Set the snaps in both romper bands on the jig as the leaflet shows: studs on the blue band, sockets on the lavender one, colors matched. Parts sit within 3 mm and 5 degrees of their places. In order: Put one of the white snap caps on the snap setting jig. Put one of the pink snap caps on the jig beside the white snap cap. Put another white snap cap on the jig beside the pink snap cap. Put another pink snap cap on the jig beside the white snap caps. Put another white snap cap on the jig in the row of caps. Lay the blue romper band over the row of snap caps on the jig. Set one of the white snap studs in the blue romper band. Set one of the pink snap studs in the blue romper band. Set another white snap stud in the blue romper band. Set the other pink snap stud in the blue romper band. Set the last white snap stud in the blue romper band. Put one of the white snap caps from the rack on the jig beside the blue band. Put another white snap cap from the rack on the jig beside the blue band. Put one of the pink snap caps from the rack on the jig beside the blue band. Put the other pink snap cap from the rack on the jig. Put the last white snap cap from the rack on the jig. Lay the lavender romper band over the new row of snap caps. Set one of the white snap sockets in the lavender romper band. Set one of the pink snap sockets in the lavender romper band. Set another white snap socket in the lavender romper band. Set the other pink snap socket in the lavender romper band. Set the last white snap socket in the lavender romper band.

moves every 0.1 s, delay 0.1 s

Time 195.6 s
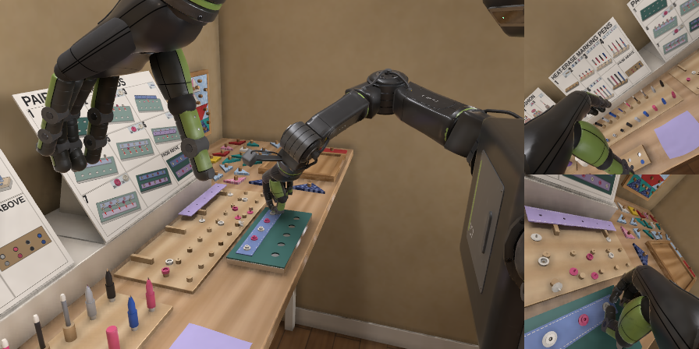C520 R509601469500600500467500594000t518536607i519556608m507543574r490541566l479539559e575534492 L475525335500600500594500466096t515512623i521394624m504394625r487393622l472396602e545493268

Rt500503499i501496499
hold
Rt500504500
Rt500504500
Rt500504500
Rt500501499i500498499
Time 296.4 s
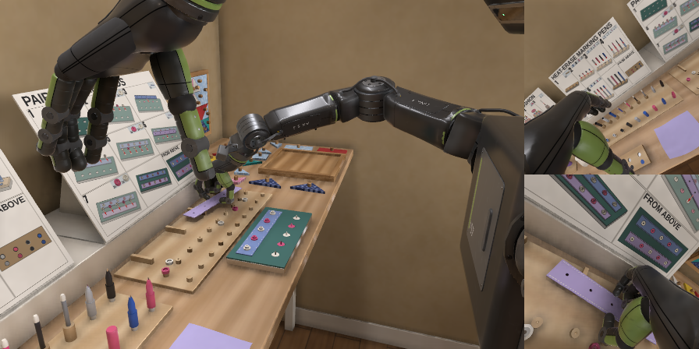C520 R472603488500600500412500548017t517525606i517569607m506544566r490541559l479540554e567538489 L475525335500600500594500466096t515512623i521394624m504394625r487393622l472396602e545493268

R501494500
R502492500
R503491499
R503491499
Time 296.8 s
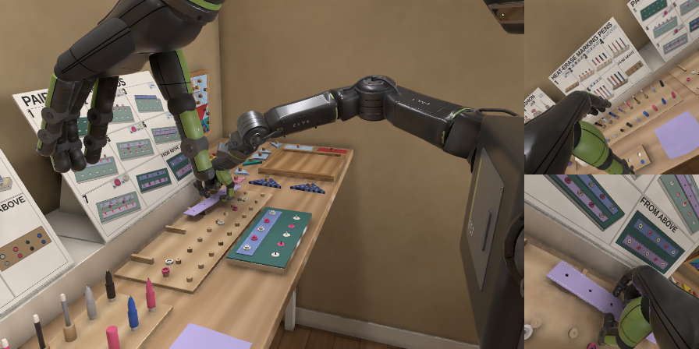C520 R472601488500600500412500548016t517525606i517569608m506544566r490541559l479540554e568537489 L475525335500600500594500466096t515512623i521394624m504394625r487393622l472396602e545493268

R502493499
hold
hold
hold
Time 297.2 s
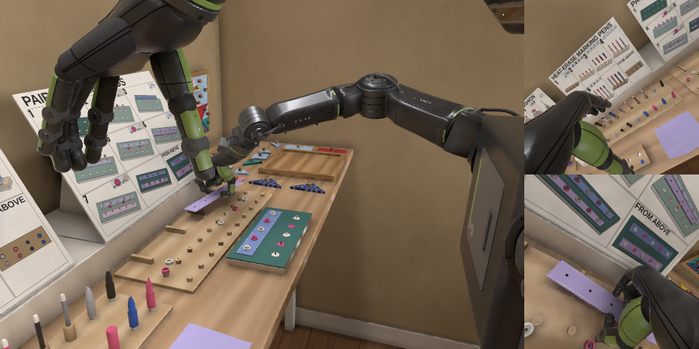C520 R473599487500600500412500548016t517525606i517569608m506544566r490541559l479540554e569536489 L475525335500600500594500466096t515512623i521394624m504394625r487393622l472396602e545493268

R505496496t501503500i501496499r500501499l500500499
R510493491e506492502
R516492485500499500500
R521494479500498500500
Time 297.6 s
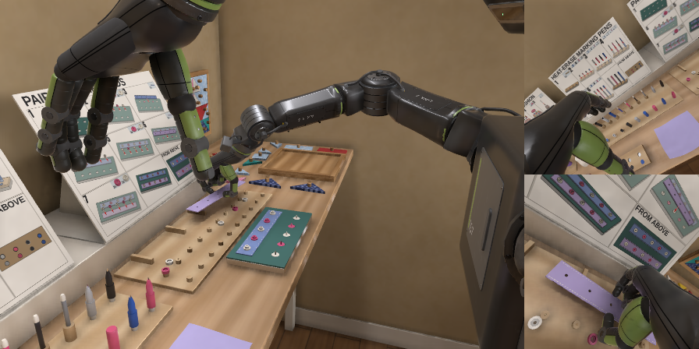C520 R475597485500600500412500548016t517525607i517568608m506544566r490542559l479540553e570535490 L475525335500600500594500466096t515512623i521394624m504394625r487393622l472396602e545493268

R523497477500497500500
R523497477500497500500
R523498478500497499500
R522498478499497499500
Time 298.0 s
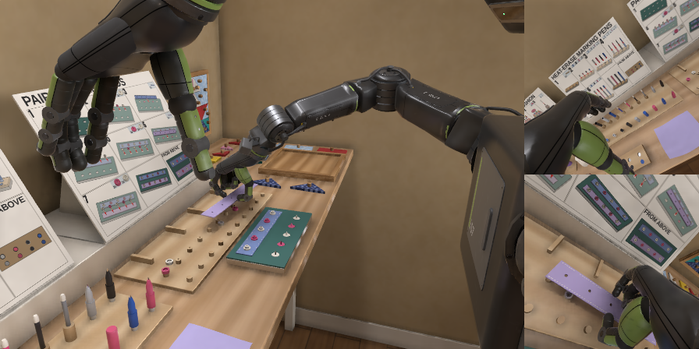C520 R485596475500600500410499544016t517525607i518568608m506544566r490542559l479540553e576533493 L475525335500600500594500466096t515512623i521394624m504394625r487393622l472396602e545493268

R522498478499497500500
R523499478500497500500
R523500478500497500500
R523500478500497500500e508497502
